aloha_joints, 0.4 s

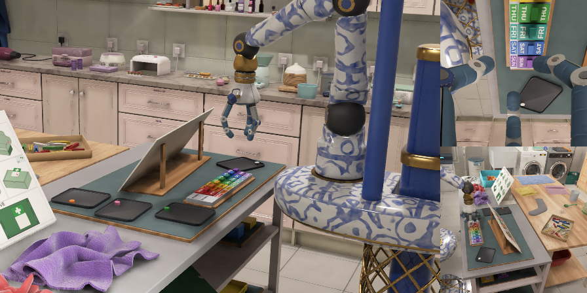R joints -114 20 -112 132 22 58 18, 336 63 169, -1 0 -100, 87 -50 -1, 50, tips 0 -33 147, 29 16 146, -28 16 146. Torso joints 484. Base. Camera -315 1705 608, 39 -88 -26, -91 -41 4
[-1.986, 0.347, -1.952, 2.303, 0.383, 1.019, 0.320, 0.35, 0.000, -0.033, 0.147, 0.029, 0.016, 0.146, -0.028, 0.016, 0.146, 0.484, 0.000, 0.000, 0.000]

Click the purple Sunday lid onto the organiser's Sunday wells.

done
